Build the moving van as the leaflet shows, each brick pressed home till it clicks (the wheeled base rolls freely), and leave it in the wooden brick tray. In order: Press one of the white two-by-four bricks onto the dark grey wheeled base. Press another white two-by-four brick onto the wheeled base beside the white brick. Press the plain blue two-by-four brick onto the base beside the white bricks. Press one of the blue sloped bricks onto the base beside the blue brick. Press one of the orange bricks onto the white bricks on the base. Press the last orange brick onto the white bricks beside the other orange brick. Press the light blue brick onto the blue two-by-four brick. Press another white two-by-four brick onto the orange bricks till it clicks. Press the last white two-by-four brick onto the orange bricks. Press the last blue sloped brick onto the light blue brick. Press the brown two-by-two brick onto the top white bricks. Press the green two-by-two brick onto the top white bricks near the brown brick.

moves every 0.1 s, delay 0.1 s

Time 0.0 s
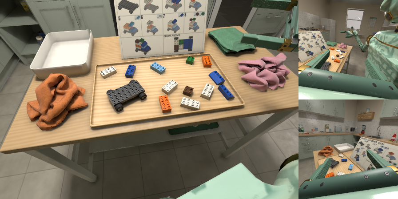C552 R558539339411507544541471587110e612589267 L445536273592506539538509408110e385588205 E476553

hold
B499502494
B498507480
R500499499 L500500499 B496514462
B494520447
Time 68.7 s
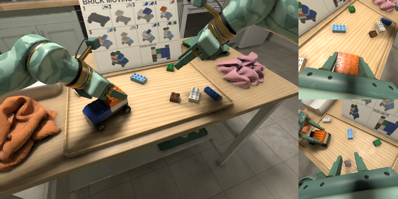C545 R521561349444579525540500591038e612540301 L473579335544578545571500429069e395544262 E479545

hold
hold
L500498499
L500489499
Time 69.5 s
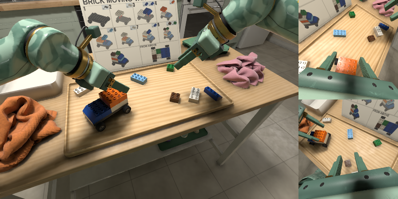C545 R521561349444579525540500591038e612540301 L476572342543577546574499432086e400540266 E479545

L522509556502488498500
L522517553502488498500
L518519546503489499500
L514517534503492499500
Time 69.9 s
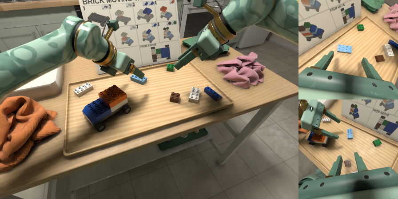C545 R521561349444579525541500591038e612540301 L484577363537576554583499444086e419543275 E479545

L509513522502494499500
L504507511
hold
hold
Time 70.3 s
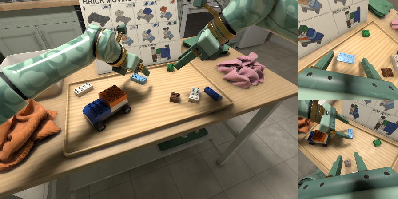C545 R521561349444579525540500591038e612540301 L487581369535574557586499448086e426545277 E479545

hold
L500500500
hold
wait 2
L502509504500499500486
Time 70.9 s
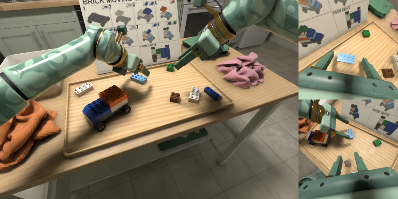C545 R521561349444579525540500591038e612540301 L486581369535574557586499448086e426545277 E479545

L503518508
L502522507
L501519503
L500514500
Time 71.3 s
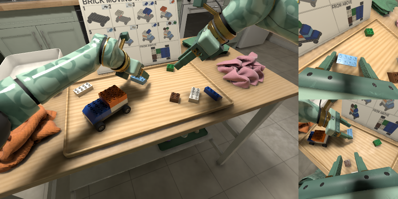C545 R521561349444579525540500591038e612540301 L487589371534574557586499449072e430549278 E479545

L500508499
L500504499
hold
hold
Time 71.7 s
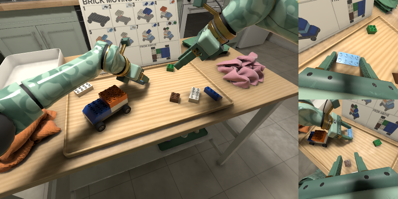C545 R521561349444579525540500591038e612540301 L487592371534574557586499449072e430551278 E479545

L500499499500500501476
hold
hold
hold
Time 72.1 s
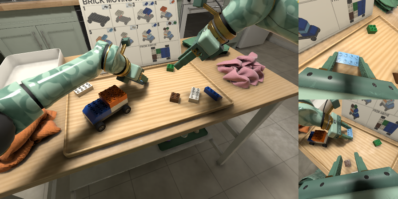C545 R521561349444579525540500591038e612540301 L487592371534575557586500449062e430550278 E479545

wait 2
L500490499
L499480497500501500500
L495470489500503500500
L489465480500504500500
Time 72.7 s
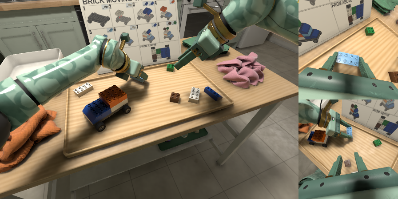C545 R521561349444579525540500591038e612540301 L487585370535575557585500448062e427547278 E479545

L482464468500506500500
L478468459500507500500
L474474452500507500500
L473481449499507500500
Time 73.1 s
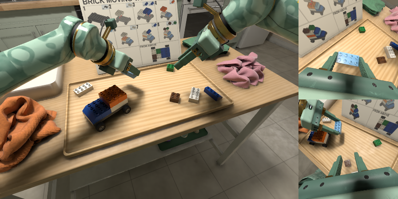C545 R521561349444579525540500591038e612540301 L478572355539574555581501441062e408541271 E479545

L472488447499508500500
L472494447499508500500
L474498451499507500500
L478500457499506500500
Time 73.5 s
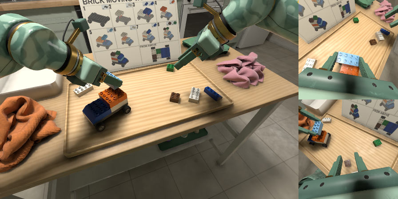C545 R521561349444579525540500591038e612540301 L467568334545574550574501433062e390540258 E479545

L483502467499504500500
L488503477499503500500
L494502488
L498500495
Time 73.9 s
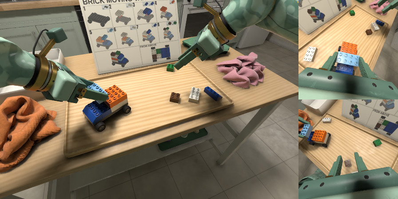C545 R521561349444579525540500591038e612540301 L462569324547574548571500430062e383541250 E479545

hold
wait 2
L498506498
L497512497
L498516497500501500500
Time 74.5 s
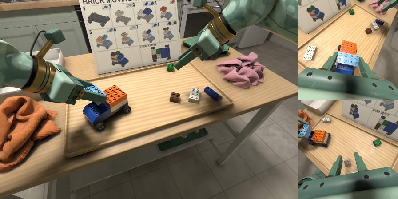C545 R521561349444579525540500591038e612540301 L461571323547575547571500430062e382543249 E479545

L500515499
L501512500
L501507501
hold
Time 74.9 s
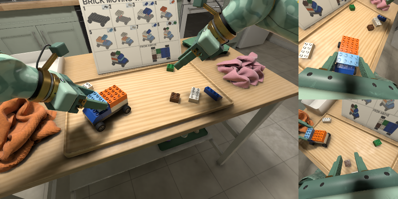C545 R521561349444579525540500591038e612540301 L461576323547575547571500429062e382545248 E479545

hold
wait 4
L501501501
L501502502
L501502501
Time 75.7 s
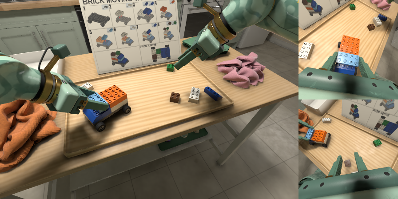C545 R521561349444579525540500591038e612540301 L461577324547575547571500429062e382546249 E479545

L501502500
hold
L500501500
L500502499
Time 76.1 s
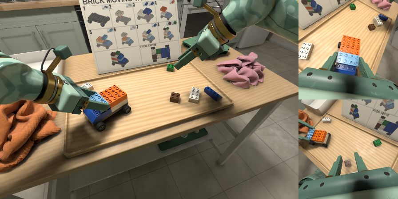C545 R521561349444579525540500591038e612540301 L462578324547575547571500429062e383546249 E479545

L501502498
L501505498500499501500
L501509499499499501500
L501512499497500501500
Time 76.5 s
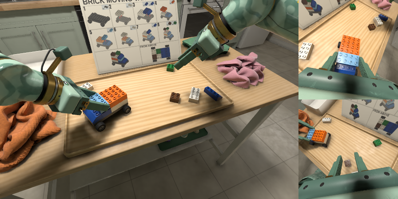C545 R521561349444579525540500591038e612540301 L462578324547574548571501429062e383547249 E479545

L501515499
L502514499
L501513499
L500508499498499501500
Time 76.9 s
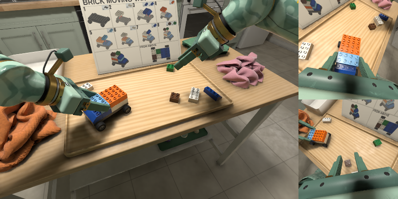C545 R521561349444579525540500591038e612540301 L462579325547574548571500429062e383547250 E479545

L500503499499499501500
L500502499
hold
L500502499500500500500
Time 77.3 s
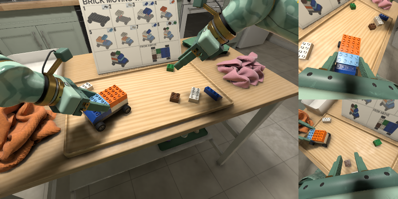C545 R521561349444579525540500591038e612540301 L462579324547574548571500429062e383547249 E479545

hold
hold
hold
R509504498500500500540 L500501500
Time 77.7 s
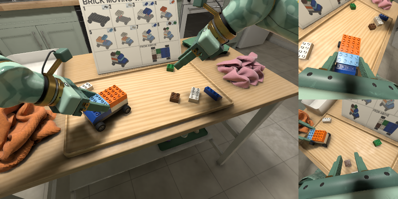C545 R521561349444579525540500591038e612540301 L462579324547574548571500429062e382547249 E479545

R518510496500500499540 L500500500499500501510
R527518495500500499538 L500499500499500501506
R531525494499500499500 L501498500500500500500
R533530493 L500489499
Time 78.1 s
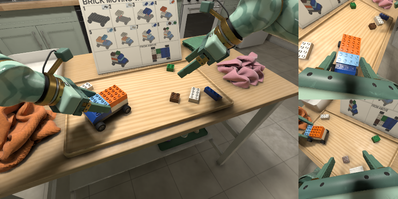C545 R529566347444579525541500591086e619541293 L462579324547575547571500429068e383547249 E479545

R530532494499500498500 L498480498
R522528495 L489473495500500501500
R514520497 L477470492499500501540
R507510498 L463471488499500501540
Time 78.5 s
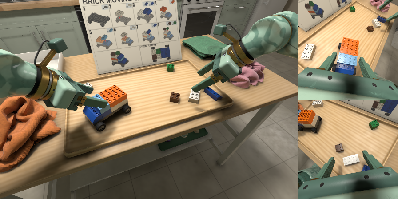C545 R540578345446581524540500591086e625541284 L459570323546575547571501430068e380541246 E479545

L453476484498500501531
L446482482498500502500
L444488481
L444493481499500502500
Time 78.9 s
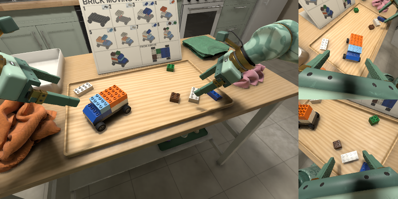C545 R541580345446581524540500591086e625541284 L439561316545577546571500430110e372538232 E479545

L444496481
L448499482498500502500
L455502485
L466503489
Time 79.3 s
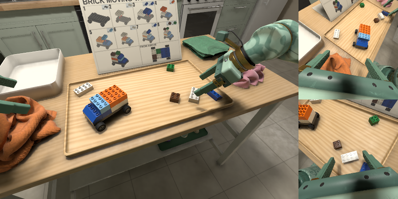C545 R541580345446581524540500591086e625541284 L417560309544578544571500429110e368538217 E479545

L476502492499500501500
L487501495
hold
hold
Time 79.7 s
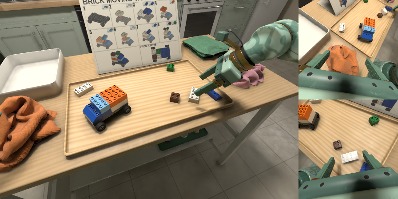C545 R541580345446581524540500591086e625541284 L408560306544579544571500429110e367538214 E479545

hold
R496510501500497500486
R493519502500494500500
R494522502500495500500
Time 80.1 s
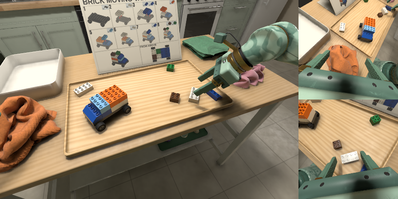C545 R540584346445581522537500593072e624542286 L408561306543579544571500429110e367538214 E479545

R498519501
R500514499
R500509499
hold
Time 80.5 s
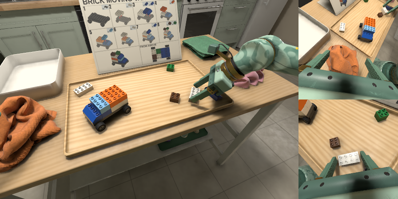C545 R539590346445581521535500594072e624543286 L408560306543579544571500429110e367538214 E479545

hold
hold
R501499500500500500476
hold
hold
